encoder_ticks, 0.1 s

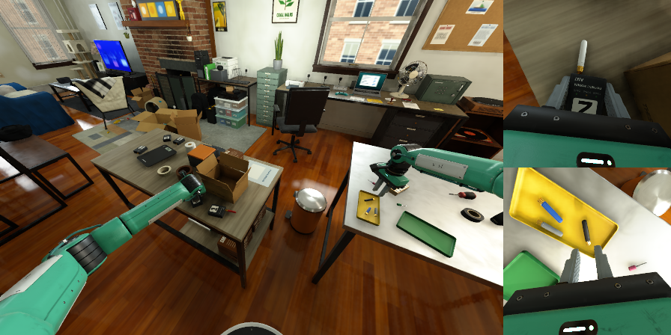R joints 95 58 -119 65 -77 68 -97, 648 -575 137, 0 0 -100, 98 19 0, 24. L joints 46 34 -59 80 -152 74 71, 718 299 19, 43 23 -87, 48 -88 1, 54. Torso joints 659. Base. Head 0 40. Camera 141 -1 709, 76 0 -65, 0 -100 0
3126,2709,698,2791,1177,2827,942,24,2571,2439,1372,2961,313,2895,2854,54,659,0,0,2048,2047,2503

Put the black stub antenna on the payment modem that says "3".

3126,2709,698,2791,1177,2827,942,24,2572,2438,1372,2957,317,2896,2851,44,659,0,0,2048,2049,2503
